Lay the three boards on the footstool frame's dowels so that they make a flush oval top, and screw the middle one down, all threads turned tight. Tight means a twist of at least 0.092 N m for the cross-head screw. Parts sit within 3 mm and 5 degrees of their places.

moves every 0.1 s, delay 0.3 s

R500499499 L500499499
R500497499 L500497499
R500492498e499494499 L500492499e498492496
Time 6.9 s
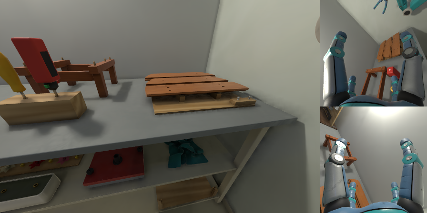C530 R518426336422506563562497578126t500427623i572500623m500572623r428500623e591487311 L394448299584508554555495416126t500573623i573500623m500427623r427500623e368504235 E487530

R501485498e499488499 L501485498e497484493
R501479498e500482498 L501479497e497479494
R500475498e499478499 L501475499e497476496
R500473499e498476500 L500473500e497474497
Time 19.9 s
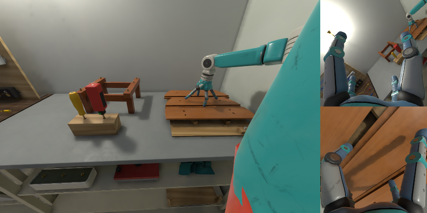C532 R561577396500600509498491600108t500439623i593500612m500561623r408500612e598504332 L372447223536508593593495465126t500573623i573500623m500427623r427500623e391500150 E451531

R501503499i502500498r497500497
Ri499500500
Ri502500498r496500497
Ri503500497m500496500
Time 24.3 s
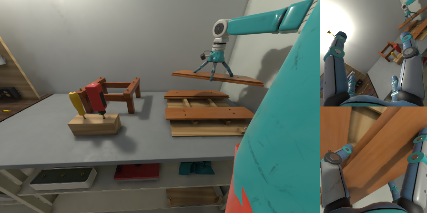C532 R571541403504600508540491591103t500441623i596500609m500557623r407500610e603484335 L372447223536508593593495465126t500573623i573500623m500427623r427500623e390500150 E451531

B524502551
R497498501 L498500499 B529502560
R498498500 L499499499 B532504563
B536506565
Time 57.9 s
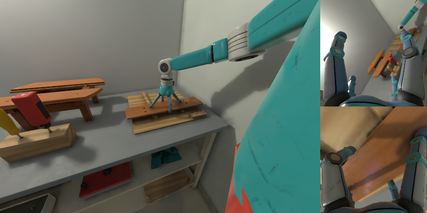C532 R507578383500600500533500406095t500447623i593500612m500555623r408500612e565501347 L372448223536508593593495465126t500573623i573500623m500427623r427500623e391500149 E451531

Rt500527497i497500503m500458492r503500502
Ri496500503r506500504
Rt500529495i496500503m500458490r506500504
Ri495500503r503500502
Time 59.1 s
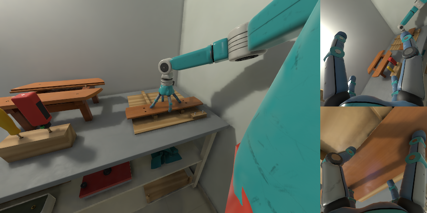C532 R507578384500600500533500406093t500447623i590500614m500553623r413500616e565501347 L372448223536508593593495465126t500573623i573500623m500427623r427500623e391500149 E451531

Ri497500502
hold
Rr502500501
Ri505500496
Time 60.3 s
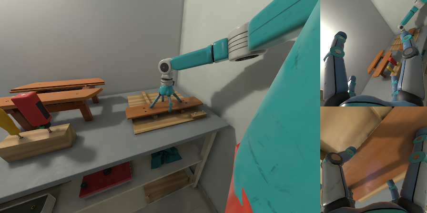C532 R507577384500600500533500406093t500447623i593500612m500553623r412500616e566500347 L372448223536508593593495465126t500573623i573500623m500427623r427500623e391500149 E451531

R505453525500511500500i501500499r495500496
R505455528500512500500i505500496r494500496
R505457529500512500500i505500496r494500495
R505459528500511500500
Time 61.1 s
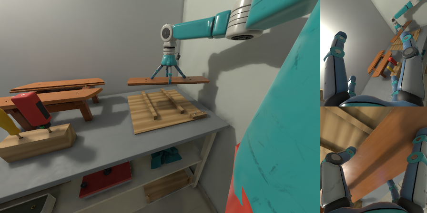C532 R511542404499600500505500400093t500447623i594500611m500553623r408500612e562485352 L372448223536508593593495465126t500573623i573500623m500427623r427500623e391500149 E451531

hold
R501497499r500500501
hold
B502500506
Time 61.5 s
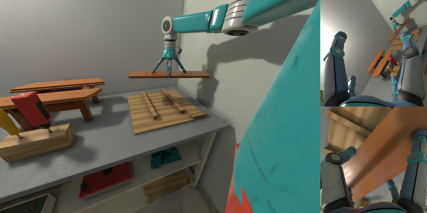C532 R511538407499600501501501400093t500447623i591500613m500553623r411500615e560483352 L372448223536508593593495465126t500573623i573500623m500427623r427500623e391500149 E451531

B505500515
B508500528
R498497499 L500499498 B511501540
L500499497 B514503548
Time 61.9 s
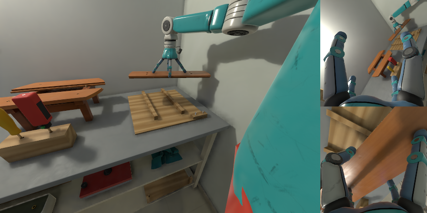C532 R511538407499600501501501400093t500447623i591500613m500553623r412500615e560483352 L372448223536508593593495465126t500573623i573500623m500427623r427500623e391500149 E451531

R498498499 B516504555
R498498499 B519506558
B521508560
B522510557
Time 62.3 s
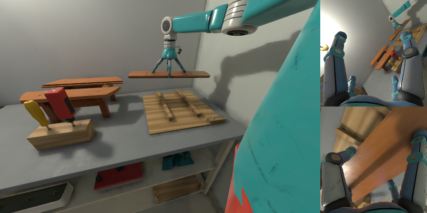C532 R511538407499600501501501400093t500447623i591500613m500553623r412500615e560484352 L372448223536508593593495465126t500573623i573500623m500427623r427500623e391500149 E451531

L500499499 B524512555
B524515555
B524517554
B523519552
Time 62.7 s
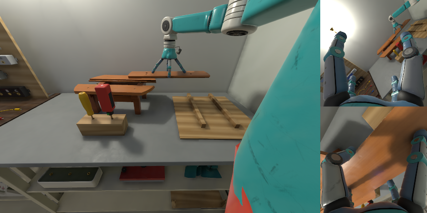C532 R510538407499600501501501400093t500447623i591500613m500553623r412500615e564484350 L372448223536508593593495465126t500573623i573500623m500427623r427500623e390500152 E451531

B522521549
B520523541
B518525534
R501497499 L500499499 B515527526
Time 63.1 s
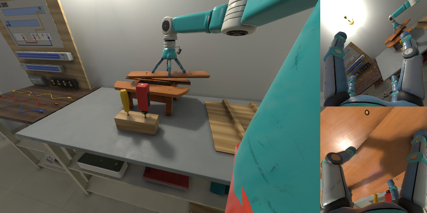C532 R510538407499600501501501400093t500447623i591500613m500553623r412500615e559484352 L372448223536508593593495465126t500573623i573500623m500427623r427500623e391500149 E451531

B511529518
R502497499 B508531508
R502497498500501500500 L502498499 B504532498
R503496499 L502498499
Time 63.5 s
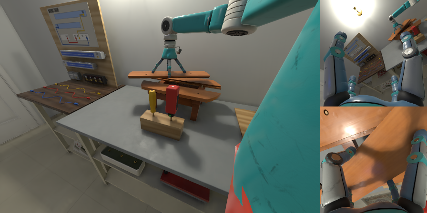C532 R511539407500600501501501400093t500447623i591500613m500553623r412500615e560483352 L372448223536508593593495465126t500573623i573500623m500427623r427500623e391500149 E451531

hold
hold
hold
hold
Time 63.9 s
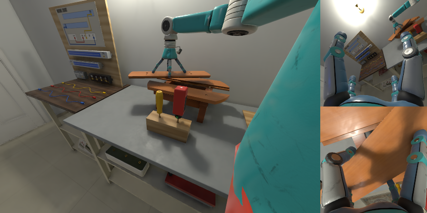C532 R512538407500600501500501400093t500447623i591500613m500553623r412500615e560483352 L372448223536508593593495465126t500573623i573500623m500427623r427500623e391500149 E451531

R500498499
hold
hold
hold
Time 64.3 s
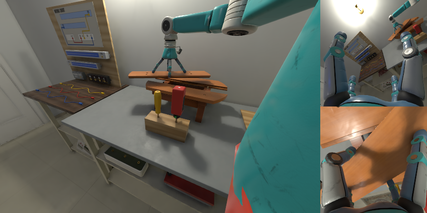C532 R511538407500600501500501400093t500447623i591500613m500553623r412500615e560483352 L372448223536508593593495465126t500573623i573500623m500427623r427500623e391500149 E451531

hold
R511495495500506500500 B500500500
R521494489500513500500
R530498487500518500500
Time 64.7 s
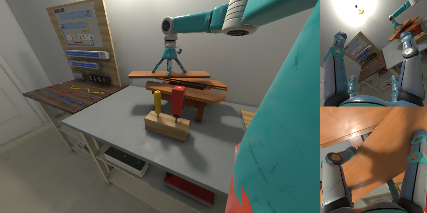C532 R511539406500600501500501400093t500447623i591500613m500553623r412500615e560483352 L372448223536508593593495465126t500573623i573500623m500427623r427500623e391500149 E451531

R530499484500519500500 L503498495
R531502484500519500500
R528508486500517500500
R524510490500514501500 L499499502
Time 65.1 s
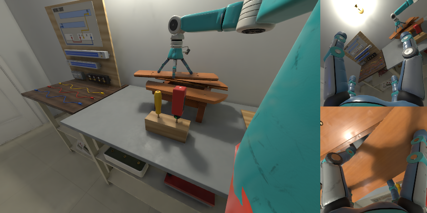C532 R522538401500600501476501403093t500447623i591500613m500553623r412500615e574482350 L372448223536508593593495465126t500573623i573500623m500427623r427500623e391500149 E451531

R518507492500511501500
R511502494500506500500 L501499500
R505499497 L501499499
hold
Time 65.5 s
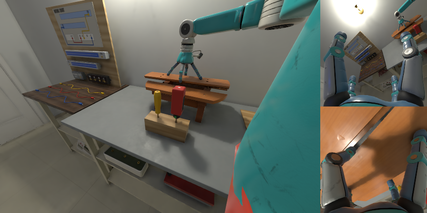C532 R532543397499600501455501410093t500447623i591500613m500553623r412500615e585480346 L372448223536508593593495465126t500573623i573500623m500427623r427500623e391500149 E451531

hold
hold
R501497501 L501498498
R501498504
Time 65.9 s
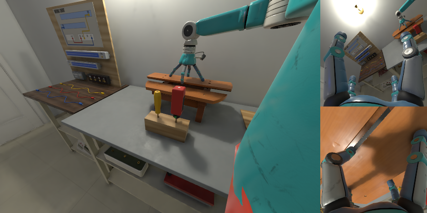C532 R533544397499600501454501411093t500447623i591500613m500553623r412500615e585479346 L372448223536508593593495465126t500573623i573500623m500427623r427500623e391500149 E451531

R501500505
R501500504
R501500504500501500500
R501499504
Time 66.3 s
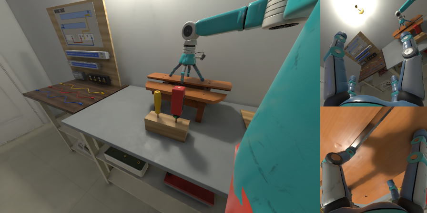C532 R533544398499600501454501411093t500447623i591500613m500553623r412500615e584480346 L372448223536508593593495465126t500573623i573500623m500427623r427500623e391500149 E451531

R501500503
R501500503
R501500503
R501500502
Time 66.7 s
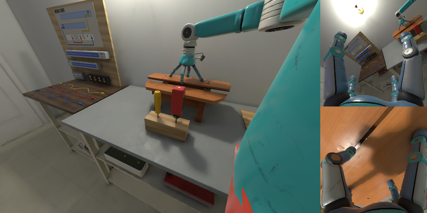C532 R534545400499600501453500411093t500447623i591500613m500553623r412500615e583481347 L372448223536508593593495465126t500573623i573500623m500427623r427500623e391500149 E451531

R501500501
R501500501
R500500500
R500500499
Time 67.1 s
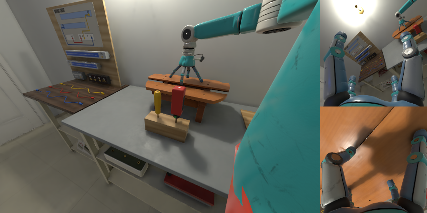C532 R534547401499600501454501411093t500447623i591500613m500553623r412500615e582483347 L372448223536508593593495465126t500573623i573500623m500427623r427500623e391500149 E451531

R501500499
R501501499
R500501499
R500501499
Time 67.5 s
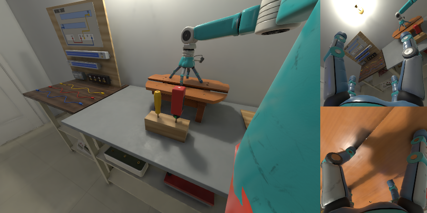C532 R534548402499600501454501411093t500447623i591500613m500553623r412500615e582483347 L372448223536508593593495465126t500573623i573500623m500427623r427500623e391500149 E451531

R500501499
R500502500
R500497500
Rr503500502
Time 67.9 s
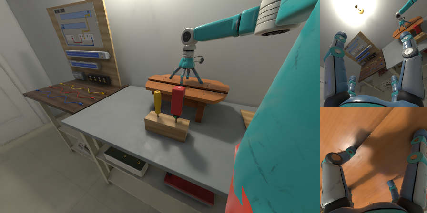C532 R534549402499600501453501412093t500447623i591500613m500553623r411500615e582484347 L372448223536508593593495465126t500573623i573500623m500427623r427500623e391500149 E451531

hold
Rr504500503
Rr505500504
hold
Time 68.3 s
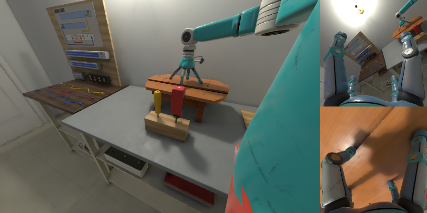C532 R534549401499600501453500411093t500447623i591500613m500553623r412500615e582484347 L372448223536508593593495465126t500573623i573500623m500427623r427500623e391500149 E451531

R500498500t500515499m500478498r502500502
Rt500499500m500500501r499500499
Rt500498500m500501500r499500499
Rt500497500m500502500
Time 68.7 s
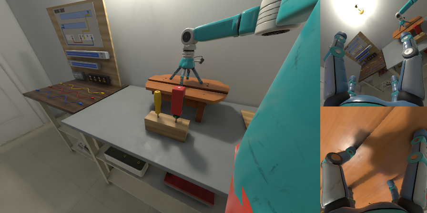C532 R534549401499600501453500411093t500447623i591500613m500554623r414500617e582484347 L372448223536508593593495465126t500573623i573500623m500427623r427500623e391500149 E451531

Rt500493500i501500499m500505500r496500497
Rt500492500i503500497m500507500
Rt500494500i504500496r489500492
Ri504500496
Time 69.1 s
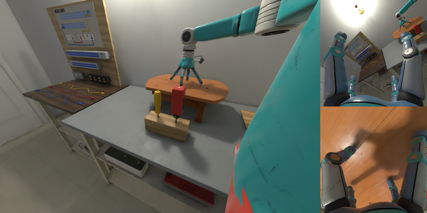C532 R534549402499600501453501411099t500444623i591500613m500556623r416500618e582484347 L372448223536508593593495465126t500573623i573500623m500427623r427500623e391500149 E451531

Ri504500497
Rr496500497
Rr497500497
Rt500501500r497500497
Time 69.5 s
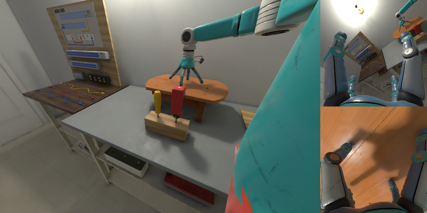C532 R534549402499600501453501411110t500438623i594500610m500561624r409500613e582484347 L372448223536508593593495465126t500573623i573500623m500427623r427500623e391500149 E451531

hold
hold
R501479499
R501463499
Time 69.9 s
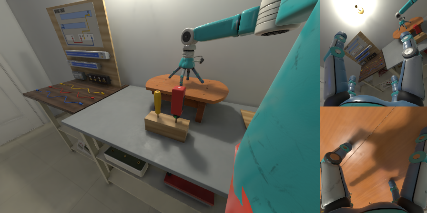C532 R534549402499600501454501411110t500438623i597500608m500561624r405500610e582484347 L372448223536508593593495465126t500573623i573500623m500427623r427500623e391500149 E451531

R501472500
hold
R500498500
hold
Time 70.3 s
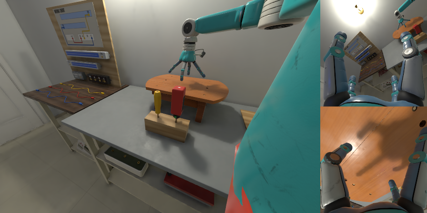C532 R534539402499600501453501412109t500439623i596500608m500561624r404500609e583479347 L372448223536508593593495465126t500573623i573500623m500427623r427500623e391500150 E451531

hold
Rt500498500i497500503m500502500r503500503
R501499500t500494500i489500508m500506500r510500508
Rt500492500i481500512m500509500r518500512
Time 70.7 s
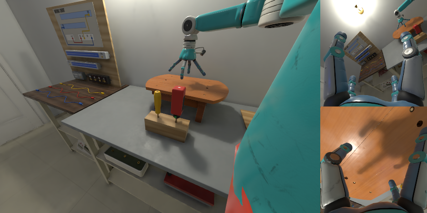C532 R534539401499600501453501411109t500439623i596500608m500561624r404500609e583479347 L372448223536508593593495465126t500573623i573500623m500427623r427500623e391500149 E451531

Rt500492500i479500512m500509499r521500512
Rt500494500m500506500
Rm500503500
hold
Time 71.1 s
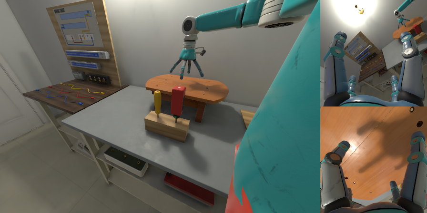C532 R534539402499600501453501411126t500431623i581500619m500570623r419500619e583479347 L372448223536508593593495465126t500573623i573500623m500427623r427500623e391500149 E451531

hold
R499496504506500498500t500505500i494500501m500496500r506500501
R498493508513500495500t500512500i487500501m500488500r513500501
R497491511518500491500r513500500
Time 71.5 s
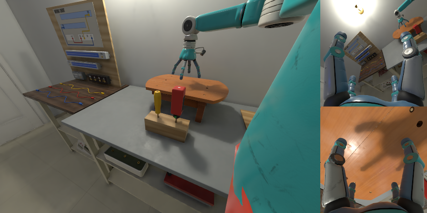C532 R534539401499600501453501411126t500427623i573500623m500573623r427500623e583479347 L372448223536508593593495465126t500573623i573500623m500427623r427500623e391500149 E451531

R496490513521500490500t500510499i489500499m500489499r511500499
R495489514522501490500t500506499i490500499m500490499r510500499
R496488515523501489500t500506500i490500500m500489500r512500500
R496489515523500489500t500505500i488500500m500488500r513500500
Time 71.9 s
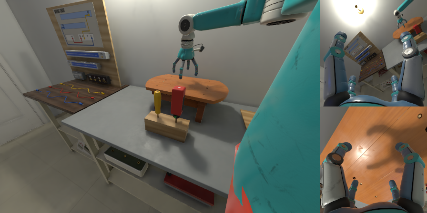C532 R533536407511596526455528415108t500439623i560500624m500561623r441500623e583477347 L372448223536508593593495465126t500573623i573500623m500427623r427500623e391500149 E451531

R495489515523500489500t500506500i488500500m500487500r513500500
R495490515523500489500t500507500i489500500m500488500r512500500
R496490514522500490500t500508500i488500500m500488500r512500500
R496492512519500492500t500509500i488500500m500488500r512500500
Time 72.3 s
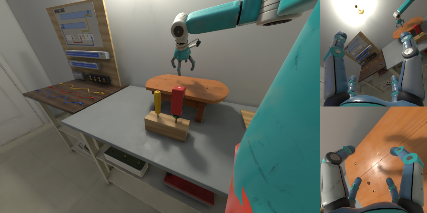C532 R531531415525578557462562431088t500446623i547500623m500548623r454500623e579478349 L372448223536508593593495465126t500573623i573500623m500427623r427500623e391500149 E451531

R498493510516500493500t500509500i488500500m500488500r512500500
R499495506509500496500t500511500i488500500m500488500r512500500
Rt500512500i487500500m500488500r512500500
Rt500512500i487500500m500488500r512500500
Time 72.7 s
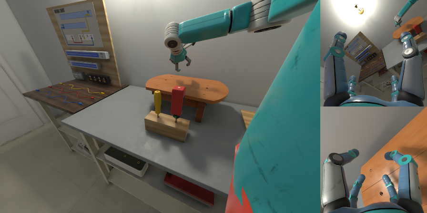C532 R529527421534555576471584453065t500456623i535500623m500534623r467500623e575482350 L372448223536508593593495465126t500573623i573500623m500427623r427500623e391500149 E451531

Rt500512500i494500500m500492500r505500500
Rt500512500i494500500m500494500r505500500
Rt500512500m500496500r503500500
Rt500503498i491500497m500492497r508500497
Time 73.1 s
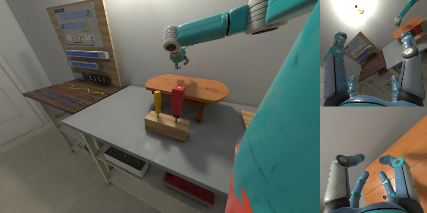C532 R529526421535553578472585455038t500470623i521500624m500522623r479500623e574483350 L372448223536508593593495465126t500573623i573500623m500427623r427500623e391500149 E451531

Rt500510495i481500491m500481491r519500491
Rt500503499i495500498m500495498r504500498
Rt500510497i489500495m500490495r510500495 B500500495
Rt500513495i487500492m500487492r513500492 B499500487
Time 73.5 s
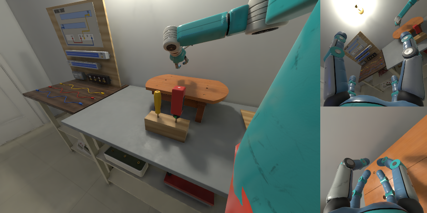C532 R529526421535553578472585455023t500479622i516500623m500516622r484500622e575483350 L372448223536508593593495465126t500573623i573500623m500427623r427500623e391500149 E451531

Rt500497502i506500503m500506503r494500503 B499500477
R503498499t500494504i511500505m500510505r489500505 L503498499 B499499469
B498498461
R501499500t500497502r493500503 L500499501 B498497453
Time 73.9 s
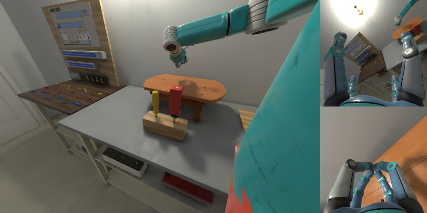C532 R529526421535553578472585455004t500490619i506500618m500508618r494500618e575483350 L372448223536508593593495465126t500573623i573500623m500427623r427500623e391500149 E451531

Rm500503501 B498496445
R501499500 B497494439
Ri501500500 L500499500 B497492433
R501499499 B497490427
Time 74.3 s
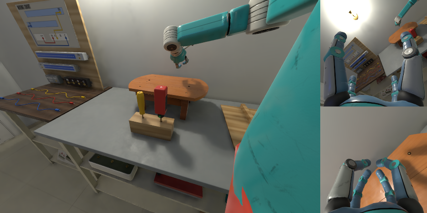C532 R529526421535553578472585455021t500483623i517500623m500517623r483500623e575482350 L372448223536508593593495465126t500573623i573500623m500427623r427500623e391500150 E451531

L500499502 B497489422
R501499500 B497486417
B497484414
B498482416
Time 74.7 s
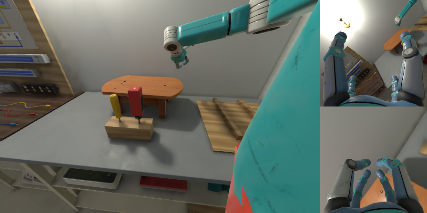C532 R529526421535553578472585455022t500482623i517500623m500517623r483500623e575482349 L372448224536508593593495465126t500573623i573500623m500427623r427500623e391500150 E451531

B498479416
B498477421
B498474426
L501499499 B497472430
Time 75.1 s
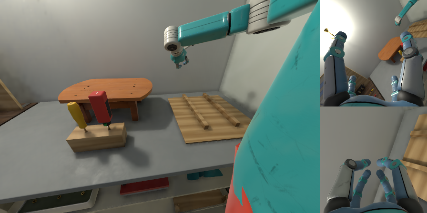C532 R530526421535553578472585455022t500482623i518500623m500517623r483500623e575482350 L372448224536508593593495465126t500573623i573500623m500427623r427500623e391500150 E451531

B497469439
B497467442
B498465446
R499499501 B498463458
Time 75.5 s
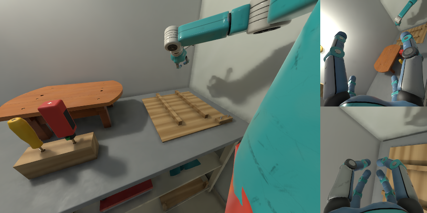C532 R529526421534553578472585455022t500482623i518500623m500517623r483500623e575482350 L372448224536508593593495465126t500573623i573500623m500427623r427500623e391500150 E451531

L500499500 B497461469
B496459474
R501497498 L502498496 B496459474
B496458481
